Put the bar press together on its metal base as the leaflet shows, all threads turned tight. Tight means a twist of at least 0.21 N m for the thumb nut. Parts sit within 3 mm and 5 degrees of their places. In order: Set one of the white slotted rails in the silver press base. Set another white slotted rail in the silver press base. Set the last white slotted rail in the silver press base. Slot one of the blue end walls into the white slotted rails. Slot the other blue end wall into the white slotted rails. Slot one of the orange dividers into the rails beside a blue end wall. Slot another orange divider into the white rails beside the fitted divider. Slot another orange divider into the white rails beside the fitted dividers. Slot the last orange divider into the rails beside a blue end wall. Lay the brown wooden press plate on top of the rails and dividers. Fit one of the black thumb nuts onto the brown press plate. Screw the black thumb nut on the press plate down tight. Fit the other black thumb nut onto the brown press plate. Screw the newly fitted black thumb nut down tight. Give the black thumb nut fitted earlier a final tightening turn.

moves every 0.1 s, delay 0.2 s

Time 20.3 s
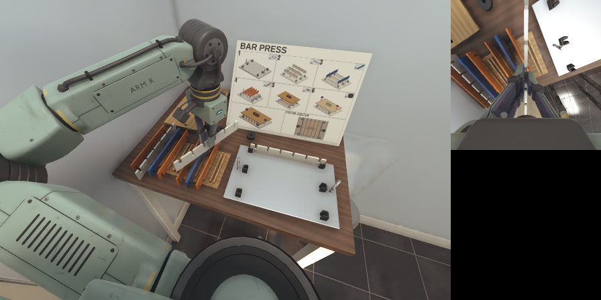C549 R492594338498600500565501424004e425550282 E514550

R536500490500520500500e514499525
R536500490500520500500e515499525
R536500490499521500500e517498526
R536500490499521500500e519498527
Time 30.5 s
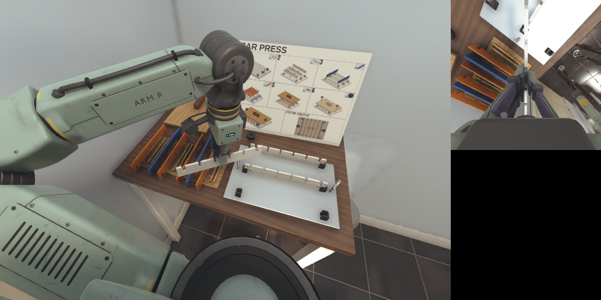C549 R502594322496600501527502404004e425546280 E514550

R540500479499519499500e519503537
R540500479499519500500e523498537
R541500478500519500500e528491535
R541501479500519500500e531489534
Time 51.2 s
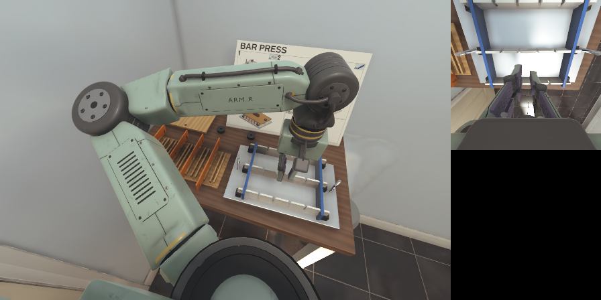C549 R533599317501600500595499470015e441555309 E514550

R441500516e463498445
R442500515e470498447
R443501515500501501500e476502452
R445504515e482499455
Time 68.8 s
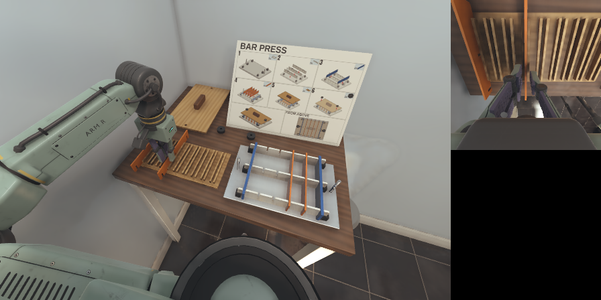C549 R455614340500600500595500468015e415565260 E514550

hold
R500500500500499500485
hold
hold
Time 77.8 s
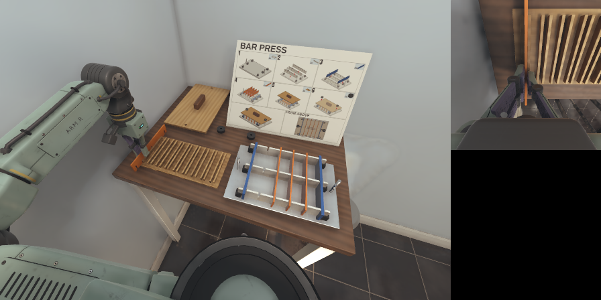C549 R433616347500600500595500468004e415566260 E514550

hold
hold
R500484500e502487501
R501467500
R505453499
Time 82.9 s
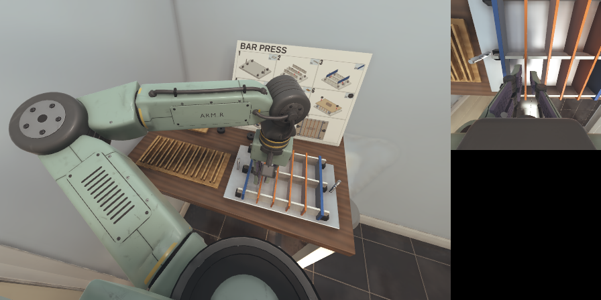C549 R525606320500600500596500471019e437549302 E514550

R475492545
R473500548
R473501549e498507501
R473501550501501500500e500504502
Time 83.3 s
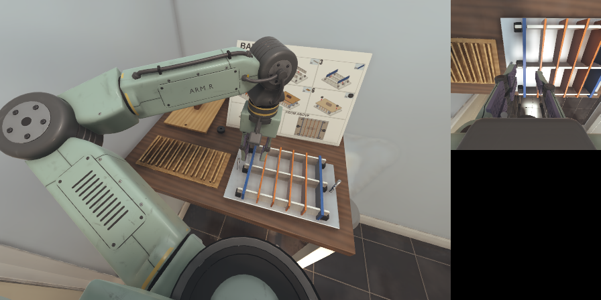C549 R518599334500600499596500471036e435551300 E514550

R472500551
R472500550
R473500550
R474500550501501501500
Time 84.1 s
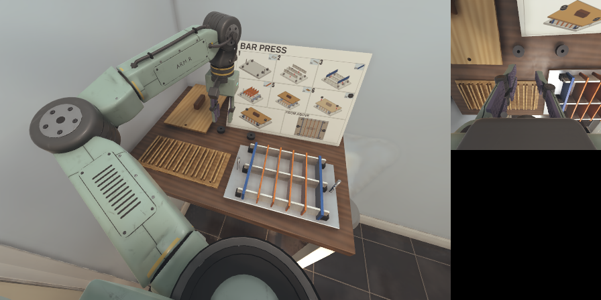C549 R495599376500600499595499469036e440556309 E514550

R473501550501501501500e523502521
R473501551e529502524
R473501550e534502525
R475503546e537503524
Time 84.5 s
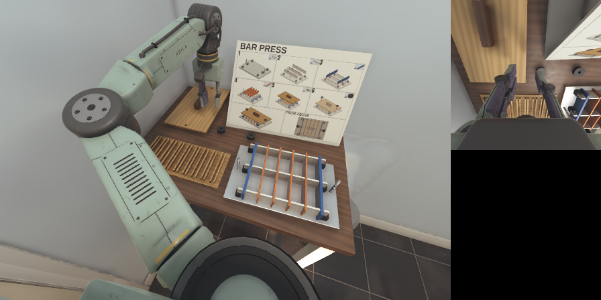C549 R485599394500600499595499469036e447557315 E514550

R476506543502501501500e542505526
R483514532e535507521
R490523520e520511513
R495522510e505510505
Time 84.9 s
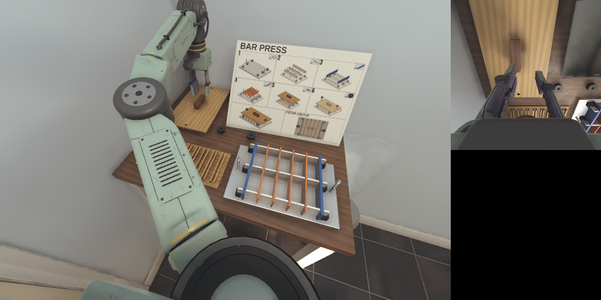C549 R474601415501600499595499468036e467559328 E514550

R497512504
R499502501
hold
hold
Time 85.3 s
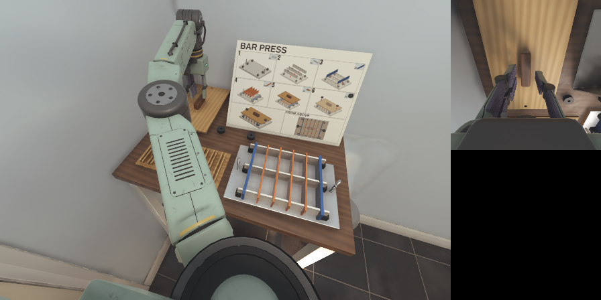C549 R472608418500600500595500468036e469561329 E514550

R500506500
R500515500
R499522500
R500522500
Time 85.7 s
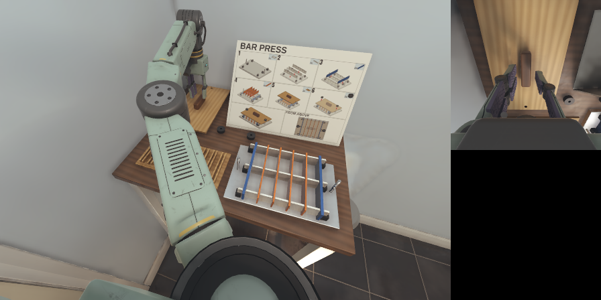C549 R472608418500600500595500468036e468562329 E514550

R500515500500499499500
hold
hold
R500500500500500500476
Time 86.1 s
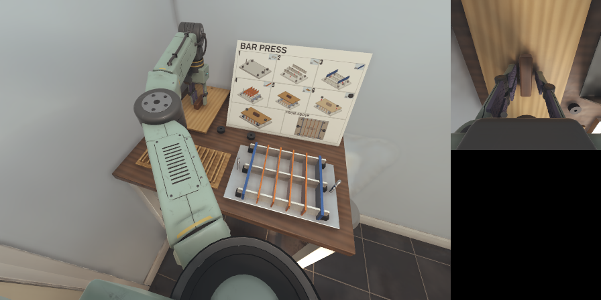C549 R472616418500600500595500468036e466566329 E514550

hold
hold
hold
hold
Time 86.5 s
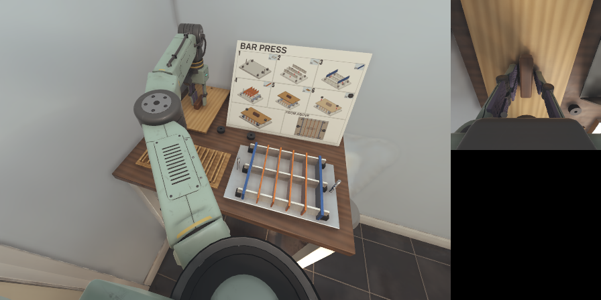C549 R472617418500600500595500468026e465566329 E514550

hold
hold
hold
R500484500
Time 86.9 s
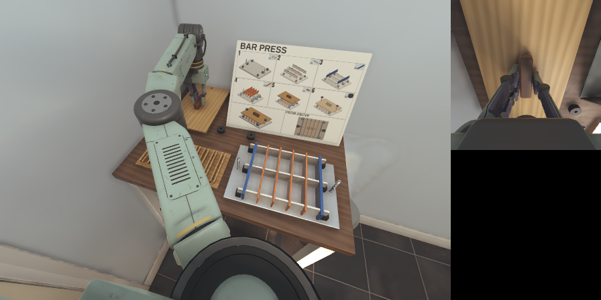C549 R472617418500600500595500468022e465566329 E514550

R500468500
R501454499
R500450496
R494458486e490477490
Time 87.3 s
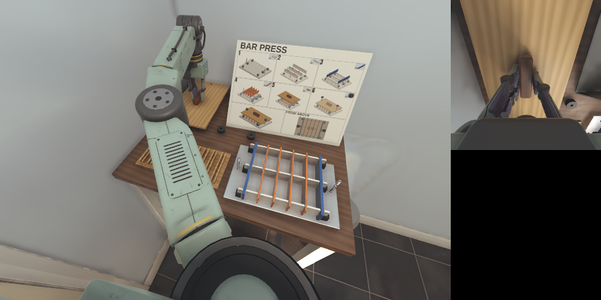C549 R472606418501600500595499468022e468562329 E514550

R489469473e464482477
R483484459e443491465
R482493451e441496460
R483499446e444499455
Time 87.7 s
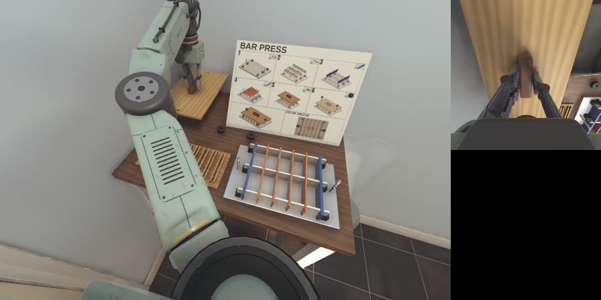C549 R468593409500600501595501468022e457554321 E514550

R485499447e454500457
R487499446e460501456
R489499445e465501456
R493499445e470501457
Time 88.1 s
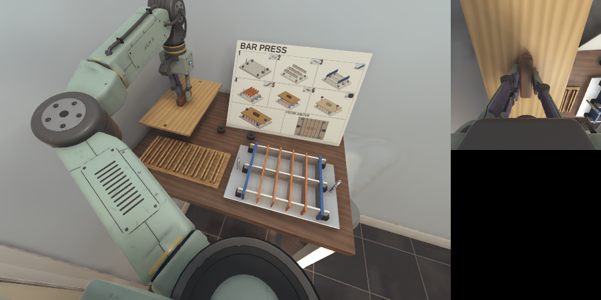C549 R462593387500600501595501468022e436554302 E514550

R497498444499501500500e474492452
R502498444499502500500e480485452
R506499443499505500500e483488453
R512499448499510499500e487496462
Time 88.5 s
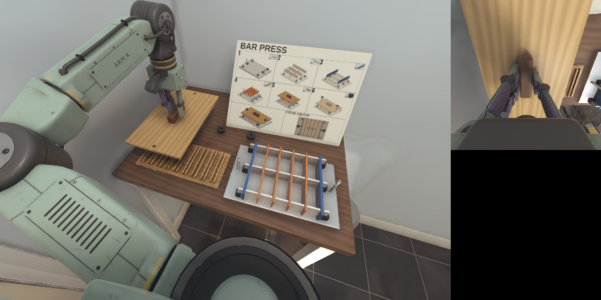C549 R460593364499600501594501467022e425552283 E514550

R517499453498516499500e489503470
R521499458498519499500e492506479
R525499462499520500500e494505484
R529499467499520500500e497503492
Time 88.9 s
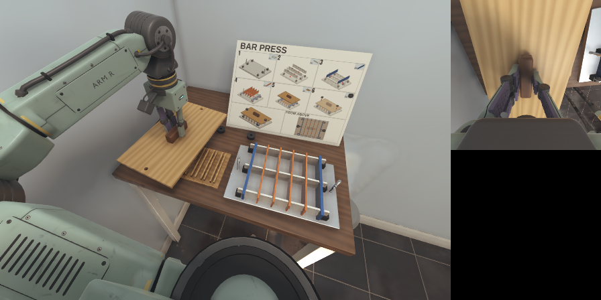C549 R466593345500600500586501449022e420552270 E514550

R533499471499520499500e499503499
R536499475499521499500e500502505
R538499479500520499500e503501512
R540499482500520499500e505500518
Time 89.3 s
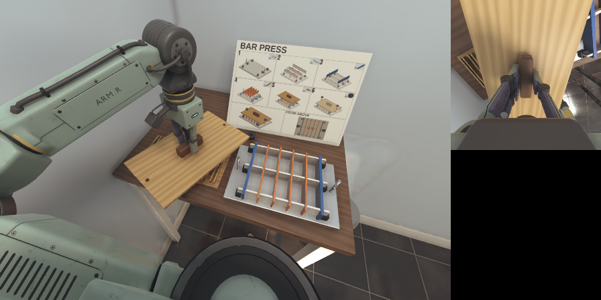C549 R479593332499600500568500427022e419553268 E514550

R542499484500521499500e508499524
R543498487500521500500e511495529
R543499490500520500500e515494533
R544499493499520500500e518493537
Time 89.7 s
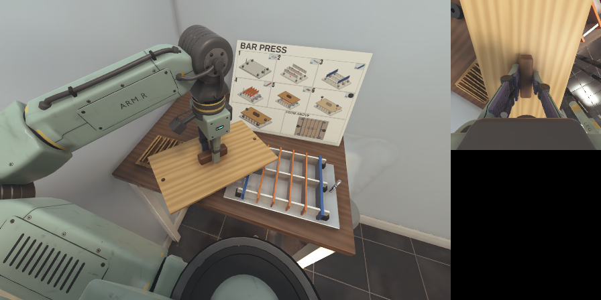C549 R496593326500600501544501410022e422552277 E514550

R544499495499520499500e521494538
R545498496500520499500e524494539
R544498497500520499500e527494538
R544498499500520500500e530493538
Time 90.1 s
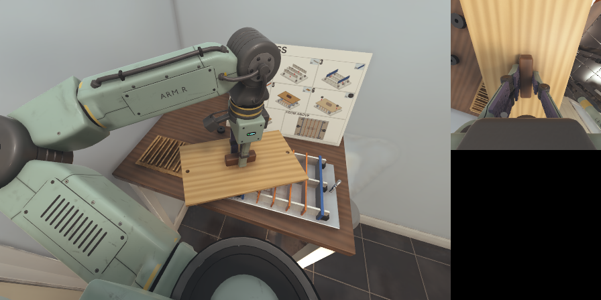C549 R514593323500600500517500401022e431549293 E514550

R544499500500520500500e533495538
R544499501500520499500e535496535
R541499502500519499500e534498531
R534506502500515499500e528501525
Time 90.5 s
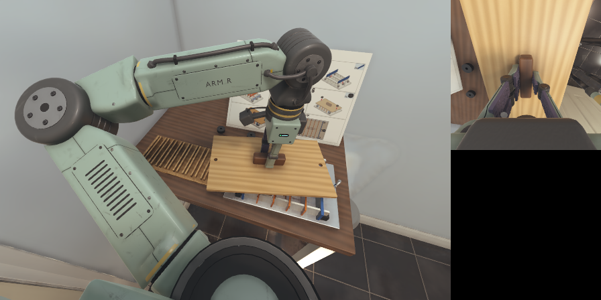C549 R532594323499600500487499401022e444547309 E514550

R524512502501510499500
R511510501500505500500
R503503500500502500500
hold
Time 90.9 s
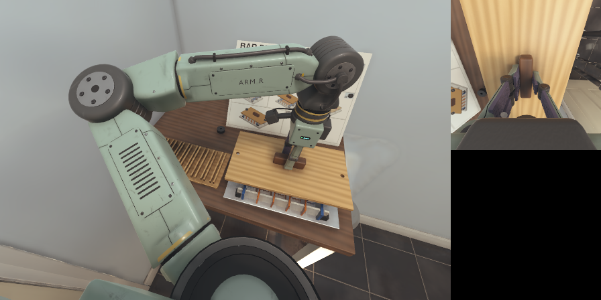C549 R543597324500600500472500404022e453548316 E514550

hold
R500501500
R500503500
R500506500
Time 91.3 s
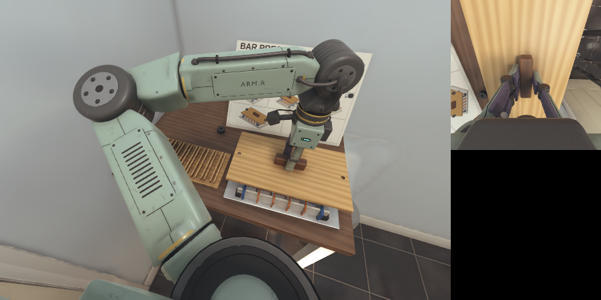C549 R543598324500600500471500404022e454548317 E514550

R499507500500500499500
R499509500
R499510500
R500511500
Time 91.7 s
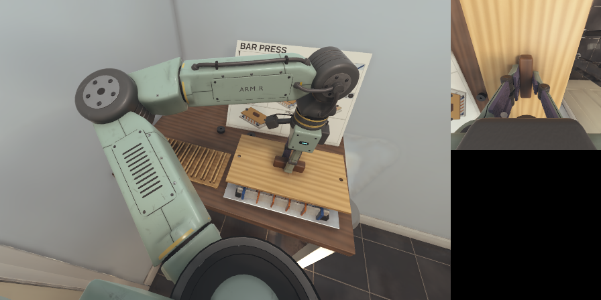C549 R543602324501600500471500404022e453551317 E514550

R501510500
R500506499
hold
hold
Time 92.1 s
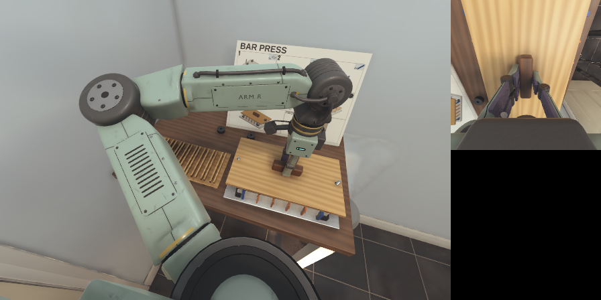C549 R543605324500600500471500404022e453552318 E514550

R500494499e500496498
R500485499e500490496
R500478500
R500478500
R500486500
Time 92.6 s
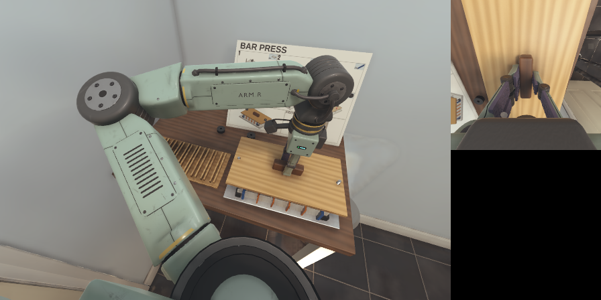C549 R543603324500600499471500404022e453551317 E514550

hold
hold
hold
R500501500500499499500
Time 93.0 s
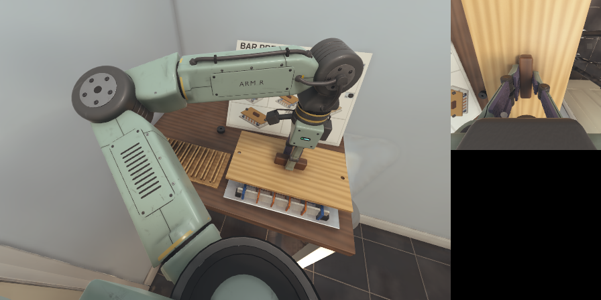C549 R543597324500600500471500404022e453548317 E514550

R500504500
R499507500500500498500
R499508500
R500509500
R501510500
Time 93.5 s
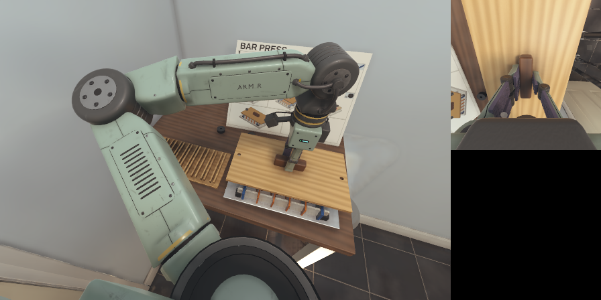C549 R542600324503600500472500404022e451551317 E514550

R500511500
R499511500
Re499502500
R500503500
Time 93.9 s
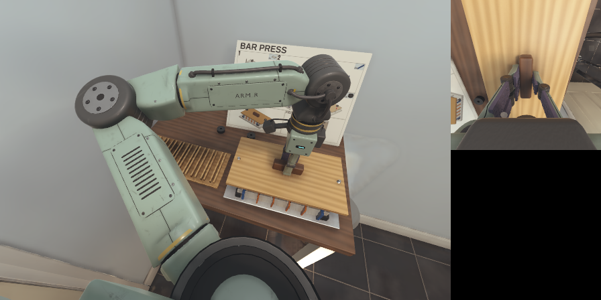C549 R543605324503600499471500404022e451554317 E514550

hold
hold
R500501500499500499511
hold
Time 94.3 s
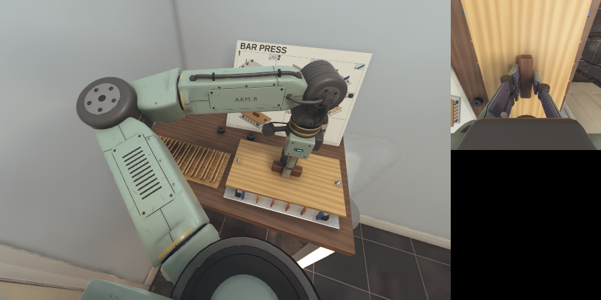C549 R542606324502600500471500404022e451554318 E514550

hold
hold
hold
hold
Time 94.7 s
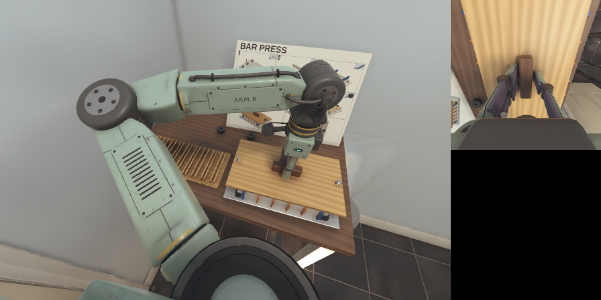C549 R542606324503600499471500404033e451554317 E514550

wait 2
R500485501500499500500e501490497
R499471505500497500512
R495471513500490501500
R491483522500484501500
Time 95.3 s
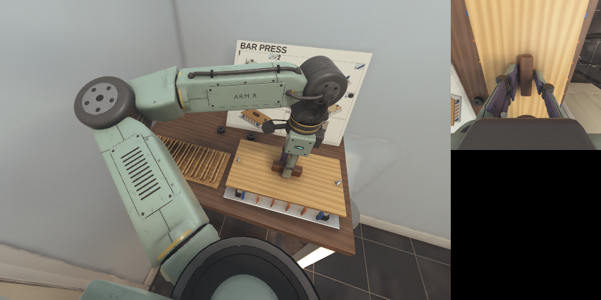C549 R542600325503600499473500404033e451551316 E514550

R488492528500481501500
R488498528500481500500e494494493
R489500527500481500500
R489500528500481501500
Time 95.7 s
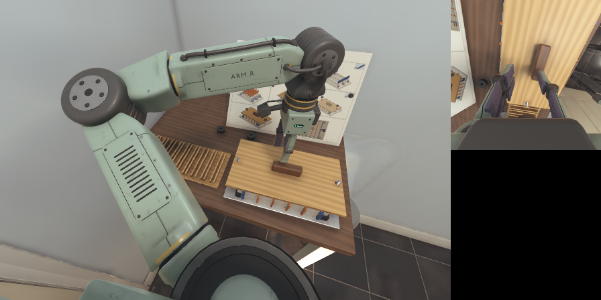C549 R538596335503600499497499400045e450548314 E514550

R489500527500482501500
R488500528500481501500
R489500527501481501500e501494498
R489500527501481501500e502493498
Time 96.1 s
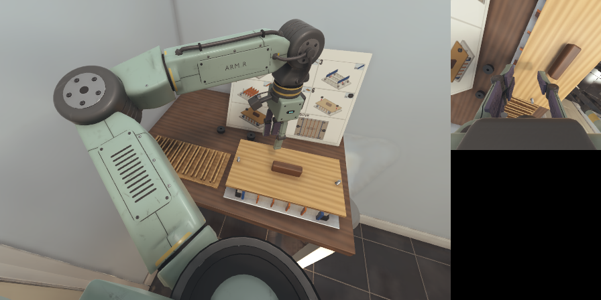C549 R534596347502600499525499403045e449547313 E514550

R489500527501481501500e502495499
R489500528500481500500e503497501
R490500528500481500500e504497502
R490501527500481501500e505497503
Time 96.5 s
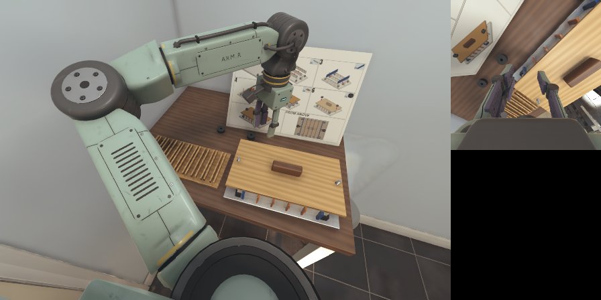C549 R529596358501600500550499414045e451545313 E514550

R489505527501482501500e505500504
R490511526501483501500e504503504
R492526519500487500500e501510505
R496537510500493500500e498515505
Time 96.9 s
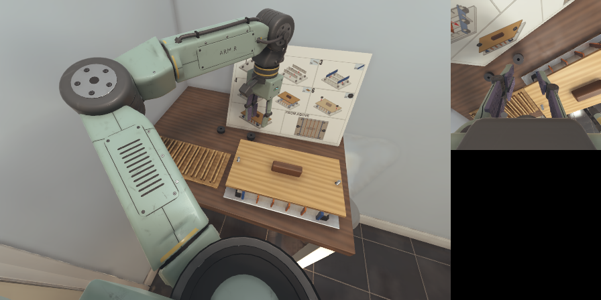C549 R525597368500600500569500427045e452544314 E514550

R498540504e496518505
R500532501501499500500e496514503
R500519499
R500507499
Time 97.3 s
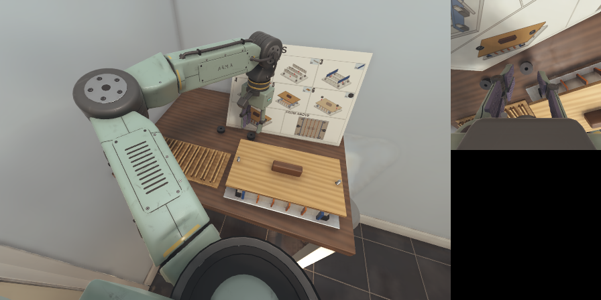C549 R523611372500600499576499434045e452550317 E514550

hold
hold
R500506500
R500512500
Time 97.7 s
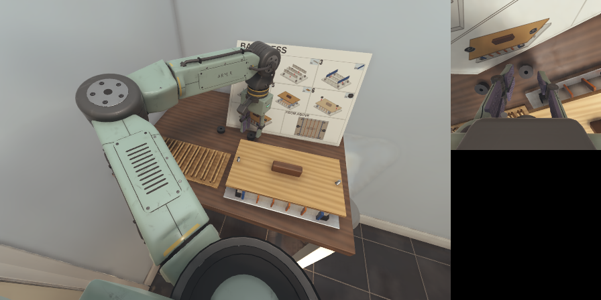C549 R523615372500600500576500435045e452552317 E514550

R500515500
R501513500
R500508500
hold
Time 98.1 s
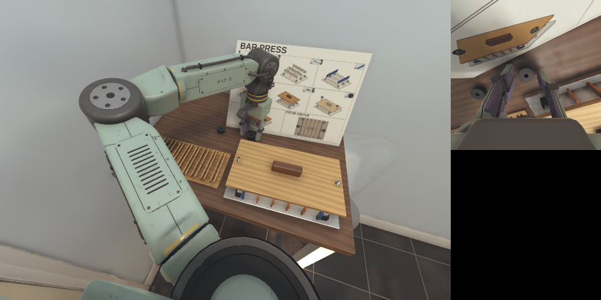C549 R523619372500600500576500435045e451554317 E514550

R500500500
R500500500500500500476
hold
R500500500
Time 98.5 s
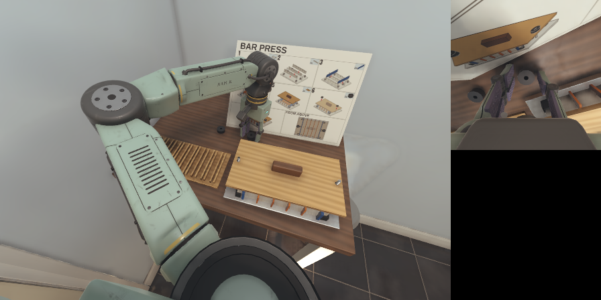C549 R524621372500600500576500435045e451555318 E514550

hold
hold
hold
hold
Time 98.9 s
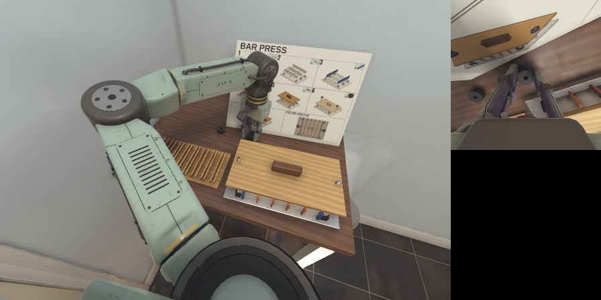C549 R524621372500600500576500435029e451555318 E514550

hold
R500484500e501489497
R500466500
R500451500
R501449498500499500500e506477495
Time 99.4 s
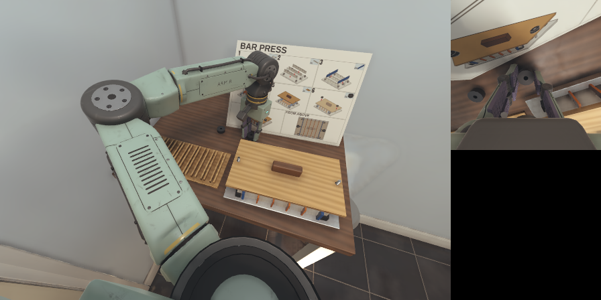C549 R524619372500600500576500435029e451554317 E514550

R507455492500494500500e507479496
R514468485500487500500e506492501
R519483480500483500500e506497503
R520494478499481500500
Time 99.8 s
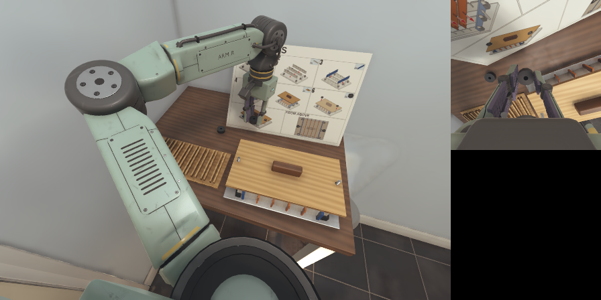C549 R525598370500600500579500439029e453544315 E514550

R520500477499480500500e506496502
R521500477500480500500e506504506
R521500478500481500500e506503506
R521501478499481500500e507498504
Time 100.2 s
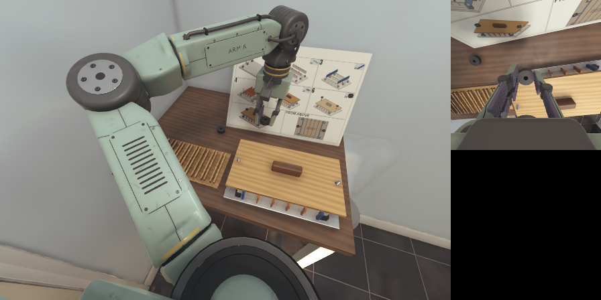C549 R532595362500600500591500460029e455543316 E514550

R520500477499480500500e508502506
R520500477500480500500e508505507
R520500478500481500500e509498505
R521500478500480499500e511493503
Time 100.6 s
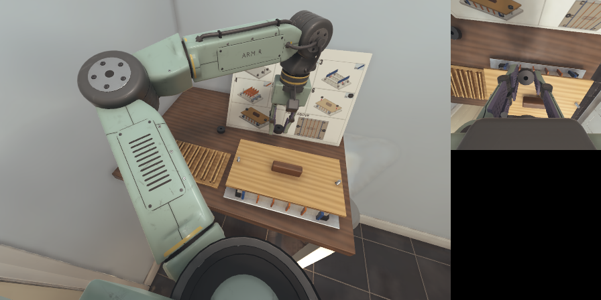C549 R541595352500600500599500487029e458544318 E514550

R521500478500481499500e511501507
R520500478499481499500e512505509
R520500477499480500500
R521500477500480500500e516498507
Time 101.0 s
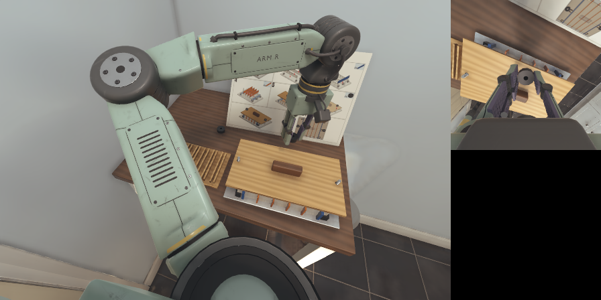C549 R550595342500600501598500518029e464544322 E514550

R521500477500480500500e517503509
R521500478500480500500e517502509
R520500478500480500500e518504510
R521500477500481500500e519502509
